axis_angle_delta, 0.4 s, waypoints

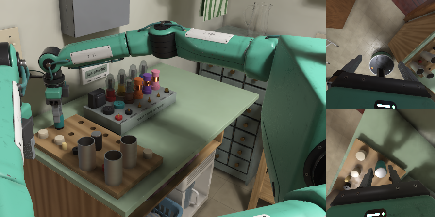R 781 -373 974, 0 -1 -100, 29 -96 1, 46. L 623 136 1165, 0 0 -100, 0 -100 0, 110. Base. Camera 310 555 1572, 9 -87 -49, -99 -14 6

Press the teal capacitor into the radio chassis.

right position: 0.0 -0.1 -0.4; rotation: 0.29 -0.85 0.43 0.1
left position: 0.0 0.0 0.0; rotation: -0.13 -0.99 0.01 0.1
base: 0.0 0.0 0.0
